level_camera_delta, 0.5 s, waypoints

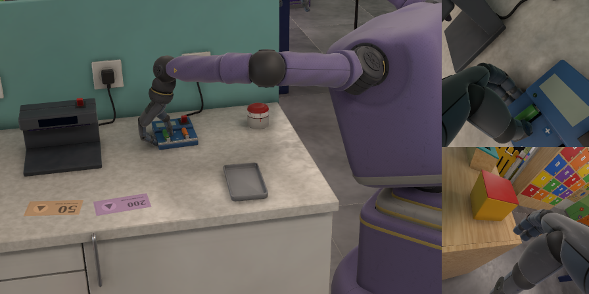R 199 652 2204, 0 100 0, -82 0 57, 83, tips 17 -11 104, 26 92 107, 7 92 107. L -193 890 1807, 35 93 8, 91 -36 20, 32, tips 16 -13 106, 26 -61 107, 7 -61 107. Camera 915, -1 46 89, 100 3 0

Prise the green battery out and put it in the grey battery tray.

L498501499503500485485t502478496i500513496m500507498
